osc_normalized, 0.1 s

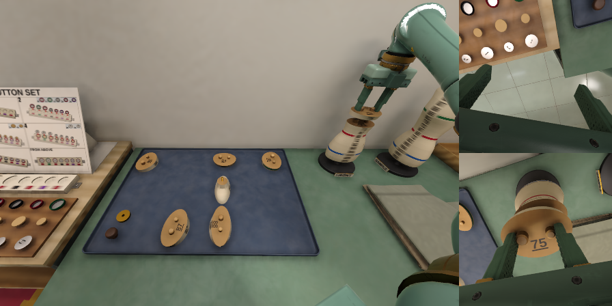R 462 -648 265, 1 2 -100, -45 -90 -2, 49. L 518 386 262, 0 0 -100, -78 -62 0, 110. Base. Camera 167 -33 522, 69 -29 -67, -39 -92 0

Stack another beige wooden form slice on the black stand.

[0.003, -0.004, 0.003, 0.000, 0.000, 0.000, 0.30, 0.000, 0.000, 0.000, 0.000, 0.000, 0.000, -1.00, 0.000, 0.000, 0.000]
